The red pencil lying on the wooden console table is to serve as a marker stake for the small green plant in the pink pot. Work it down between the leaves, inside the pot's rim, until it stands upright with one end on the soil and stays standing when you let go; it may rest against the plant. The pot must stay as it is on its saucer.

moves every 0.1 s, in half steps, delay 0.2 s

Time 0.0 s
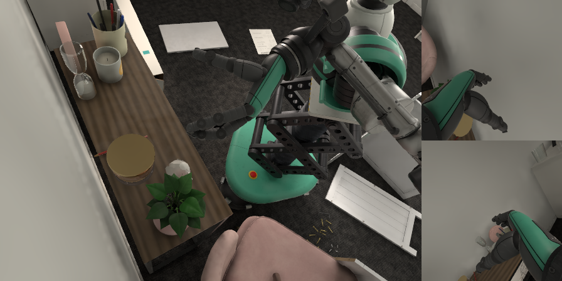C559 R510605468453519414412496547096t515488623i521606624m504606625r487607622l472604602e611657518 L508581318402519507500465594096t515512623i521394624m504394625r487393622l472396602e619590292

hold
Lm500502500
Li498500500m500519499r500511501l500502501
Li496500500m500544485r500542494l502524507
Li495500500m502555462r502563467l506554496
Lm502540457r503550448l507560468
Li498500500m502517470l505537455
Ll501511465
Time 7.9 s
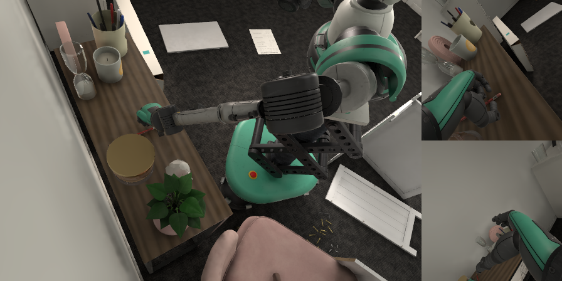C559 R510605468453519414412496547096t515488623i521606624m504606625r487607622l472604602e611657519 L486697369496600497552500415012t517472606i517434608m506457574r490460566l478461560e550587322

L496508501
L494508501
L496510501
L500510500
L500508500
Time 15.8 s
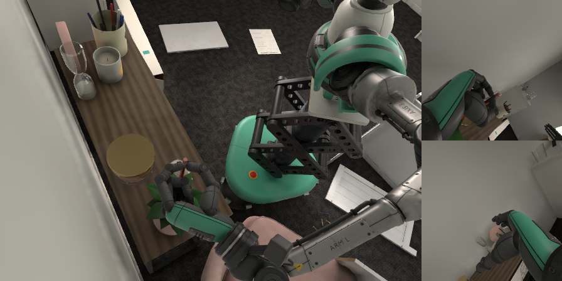C559 R510605468453519414412496547096t515488623i521606624m504606625r487607622l472604602e611657519 L505606299481505598598498519000t517465607i519447608m506456567r490459560l479460555e604575297

L498554502500514500500
L500556502500514500500
L500554500500512500500
L500552502500510500500
L499548504500508500500
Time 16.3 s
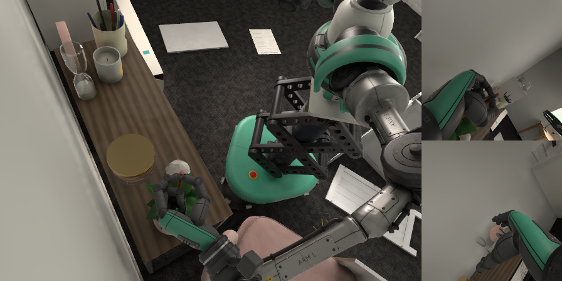C559 R510605468453519414412496547096t515488623i521606624m504606625r487607622l472604602e611657519 L505620299493505600600498507000t517465607i519447608m506456567r490459560l479460555e597585293

L499544504498506502500
L499538504
L501530506
L502526509496500499500
L500520508494500501500
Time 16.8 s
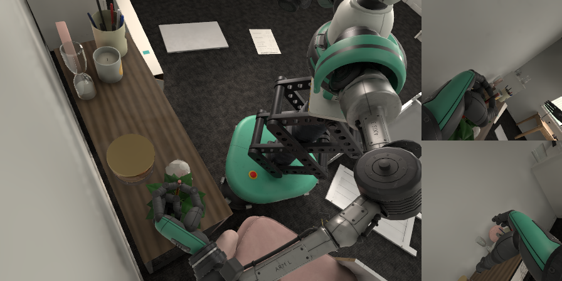C559 R510605468453519414412496547096t515488623i521606624m504606625r487607622l472604602e611657519 L505633300500506600600499500000t517465607i519447608m506456567r490459560l479460555e592594292

L501514506494500501500
L501508504
hold
hold
Lt501498499
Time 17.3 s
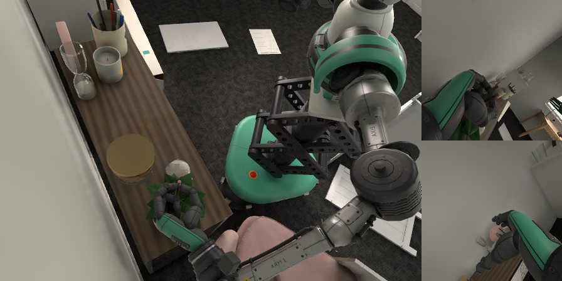C559 R510605468453519414412496547096t515488623i521606624m504606625r487607622l472604602e611657519 L506638301500510600600499500000t517465607i519447608m506456567r490459560l479460555e591595292

Lt500499499i500501499
Lt500501500i500499500
hold
Lt500502500i500498500
Lt500505500i499493500m500500502r500500502l500500501
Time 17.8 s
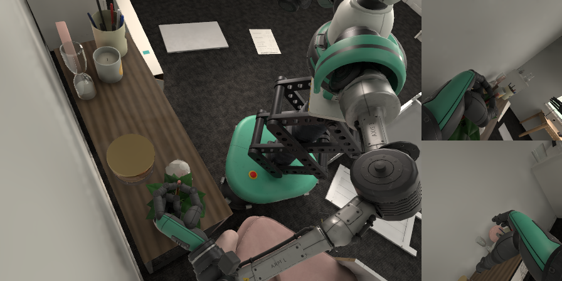C559 R510605468453519414412496547096t515488623i521606624m504606625r487607622l472604602e611657519 L506638301500510600600499500000t518465607i519446608m506456567r490459560l479460555e591595292

Lt500507500i499489500m500501504l500500502
Lt500504500i499491500m500501505l500500503
Lm500500504r500500502l500500502
Li499499500m500500503l500500502
Lt500501500i499499500r499500502
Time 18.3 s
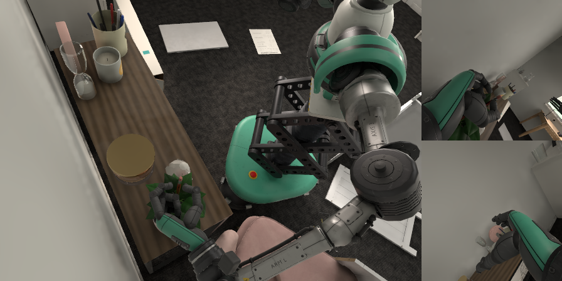C559 R510605468453519414412496547096t515488623i521606624m504606625r487607622l472604602e611657519 L506638301500510600600499500010t518472607i518436608m506457571r491459562l479460557e591595292

L500494500t499502500i499498500r499500502
L500486500t500501500i500499500l500501501
L502472498t499505500i499495500
L503460496t500502500i500499500r500501501
L506452489t499506500i499494499
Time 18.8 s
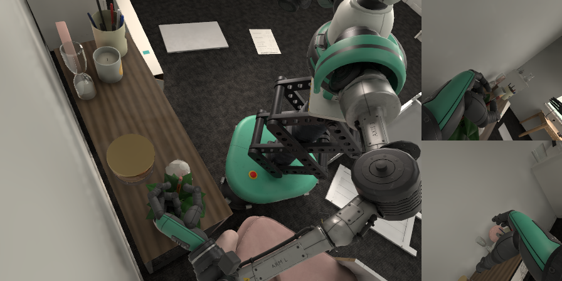C559 R510605468453519414412496547096t515488623i521606624m504606625r487607622l472604602e611657519 L506637301500510600600499500013t517473606i517433608m506457574r490459565l478460559e592594292

L512446480t500503500i500499500l501500500
L519448467t499506500i499494500
L523454458t499505501i500499500
L526464450500500500500t499505501i499494500
L528472448t499505504i499495503
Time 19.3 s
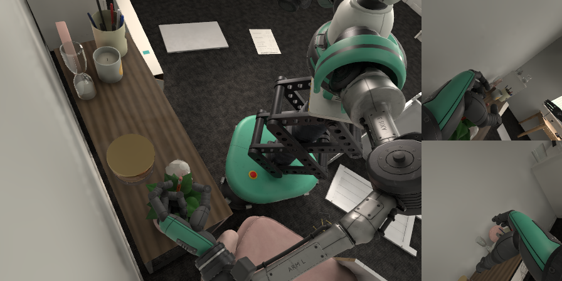C559 R510605468453519414412496547096t515488623i521606624m504606625r487607622l472604602e611657519 L508624297500510600600499500022t517479607i517428608m506457574r490460566l479461559e594588293

L525480456t500505503i499493504
L519486465t499508509i499491511
L510492480t500509513i500492515
L503498493t501508512i500495511
Li500496505
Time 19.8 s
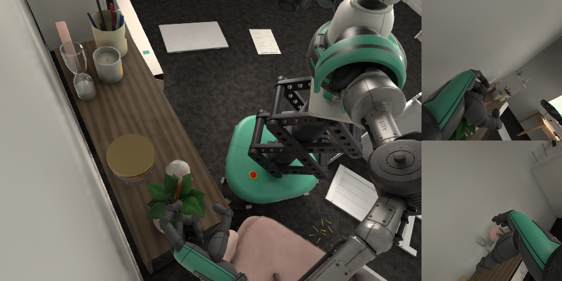C559 R510605468453519414412496547096t515488623i521606624m504606625r487607622l472604602e611657519 L515617285499510599600499501036t515488612i515418614m506457574r490460566l479461559e595588293

Lt502502502
Lt501501501
hold
Lt498501500
hold
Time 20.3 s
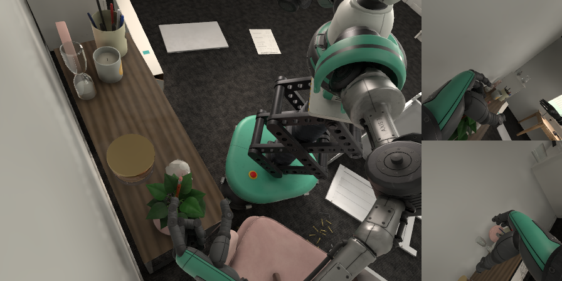C559 R510605468453519414412496547096t515488623i521606624m504606625r487607622l472604602e611657519 L515617284500510600600499500048t517496624i515409625m506457574r490460566l479461559e594589293

hold
hold
hold
hold
hold
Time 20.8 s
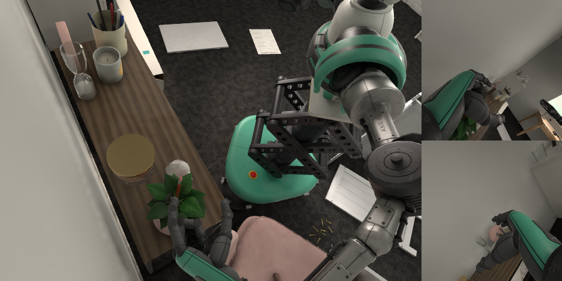C559 R510605468453519414412496547096t515488623i521606624m504606625r487607622l472604602e611657519 L515617284500510600600499500049t515497624i515409625m506457574r490460566l479461559e594589293

hold
hold
hold
hold
hold
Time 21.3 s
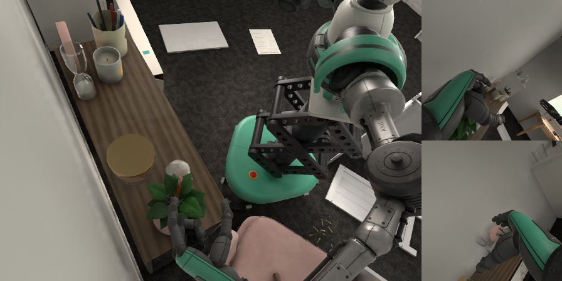C559 R510605468453519414412496547096t515488623i521606624m504606625r487607622l472604602e611657519 L515617284500510600600499500049t515497624i515409625m506457574r490460566l479461559e594589293

done
